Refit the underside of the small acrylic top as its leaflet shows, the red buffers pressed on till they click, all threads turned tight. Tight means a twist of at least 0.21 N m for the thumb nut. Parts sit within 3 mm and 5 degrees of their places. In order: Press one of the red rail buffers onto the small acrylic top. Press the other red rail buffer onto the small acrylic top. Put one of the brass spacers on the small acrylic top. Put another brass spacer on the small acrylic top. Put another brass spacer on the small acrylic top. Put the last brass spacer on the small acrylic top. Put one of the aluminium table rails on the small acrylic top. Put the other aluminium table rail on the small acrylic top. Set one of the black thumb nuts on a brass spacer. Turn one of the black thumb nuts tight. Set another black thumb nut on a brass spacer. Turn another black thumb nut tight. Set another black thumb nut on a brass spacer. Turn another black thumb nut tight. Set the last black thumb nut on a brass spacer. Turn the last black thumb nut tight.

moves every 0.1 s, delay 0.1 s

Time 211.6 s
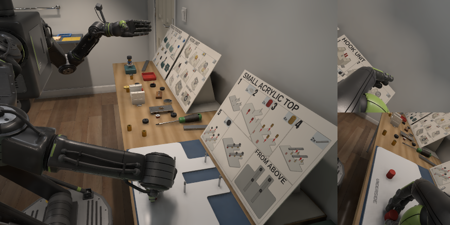C528 R488628374490599507511494599010t514534624i524558625m506559625r490543556l478542551e424559344 L466542536564493423424505436096t515512623i521394624m504394625r487393622l472396602e362598575

hold
R498496501
hold
Rt504527488i497486494m499485493
Rt501513496i498493498m500493497
Rt500499500i500501500m500501500
Rt500497500i500503500m501503500
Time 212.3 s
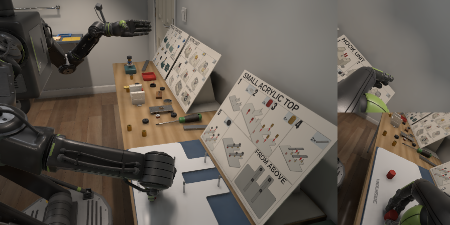C528 R487628375490599507511495599010t514534624i524558625m505560625r490543556l478542551e423558344 L466542536564493423424505436096t515512623i521394624m504394625r487393622l472396602e361598576

Rt500496500i500504500m500504500
Rt500494500i500507500m501506500r500499502l500499501
Rr500498506l501498505
Rt501497500i500504500m501503500r500498504l500499504
Rt501500500i499501500r500498506l501498504
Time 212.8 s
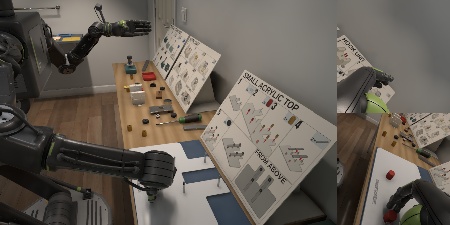C528 R488627375490599507511495599024t514527624i524566626m506567626r490542558l478541552e423558344 L465542536564493423424505436096t515512623i521394624m504394625r487393622l472396602e362598575

Rr500499505l500499504
Rl500499504
hold
Rr500500501
R499498501t500498501i500501500m500501500
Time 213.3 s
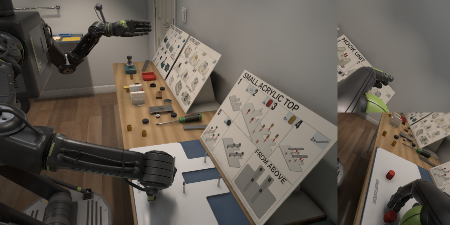C528 R488628375490599507511495599025t515527624i523567626m507567626r490540565l478539559e424558344 L466542536564493423424505436096t515512623i521394624m504394625r487393622l472396602e362598575

R499488502
R498473504t500499500
R496468517
R493471534500500499500
R491479545500500498500
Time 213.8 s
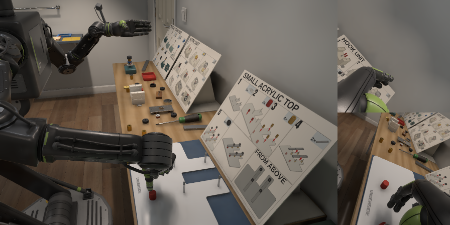C528 R487618380490599507511495599028t515526624i523568626m507568626r490540566l478539559e422555342 L466542535564493423424505436096t515512623i521394624m504394625r487393622l472396602e362598575

R491487550500500498500
R491494552500500498500e504499502
R491497553501500498500
R490499552501500498500
R490500551501501498500
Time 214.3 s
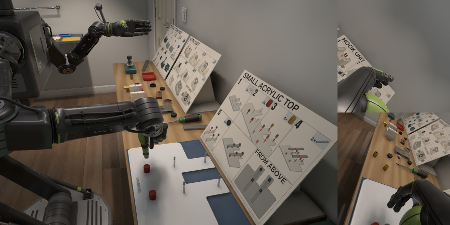C528 R482613407494600506511494599028t515526624i523568626m507568626r490540566l478539559e422554343 L465542536564493423424505436096t515512623i521394624m504394625r487393622l472396602e361597575

R490499551500501497500
R490499552500500497500
R490500552e521509516
R490501552501500498500e522509518
R491502551501500497500e523512522
